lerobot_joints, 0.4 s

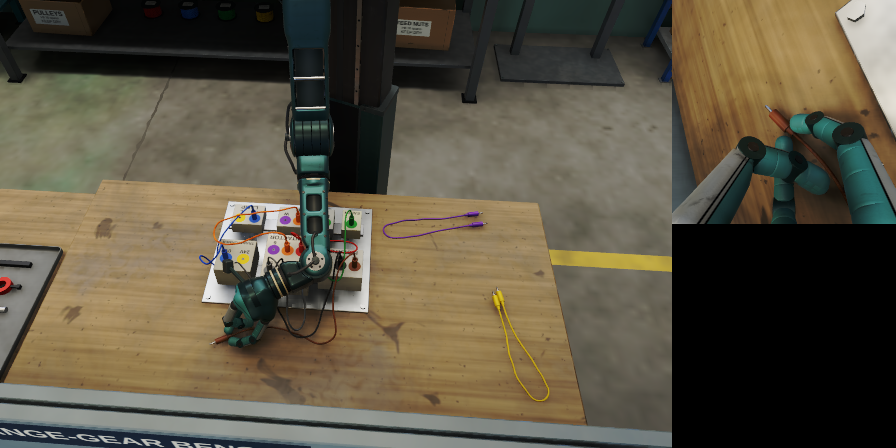R joints -27 10 56 -90 -66 -68, 513 12 859, 49 -42 -76, -58 49 -65, 24, tips 0 30 107, 14 8 152, -14 8 152. Torso joints 825. Base. Camera 901 438 1866, -58 -27 -77, -42 91 0
{"j1.pos": -27.1, "j2.pos": 9.6, "j3.pos": 55.9, "j4.pos": -90.1, "j5.pos": -65.7, "j6.pos": -67.6, "grip.pos": 17, "thumb_x.pos": 0.0, "thumb_y.pos": 29.8, "thumb_z.pos": 106.7, "index_x.pos": 13.8, "index_y.pos": 8.0, "index_z.pos": 152.1, "middle_x.pos": -13.8, "middle_y.pos": 8.0, "middle_z.pos": 152.1, "t1.pos": 824.8, "forward.pos": 0.0, "left.pos": 0.0, "turn_left.pos": 0.0}

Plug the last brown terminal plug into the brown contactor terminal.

{"j1.pos": -26.9, "j2.pos": 9.7, "j3.pos": 55.4, "j4.pos": -90.0, "j5.pos": -65.4, "j6.pos": -67.4, "grip.pos": 20, "thumb_x.pos": 0.0, "thumb_y.pos": 29.7, "thumb_z.pos": 106.1, "index_x.pos": 18.0, "index_y.pos": 10.1, "index_z.pos": 152.4, "middle_x.pos": -18.1, "middle_y.pos": 10.1, "middle_z.pos": 152.3, "t1.pos": 824.5, "forward.pos": 0.1, "left.pos": 0.0, "turn_left.pos": 0.0}
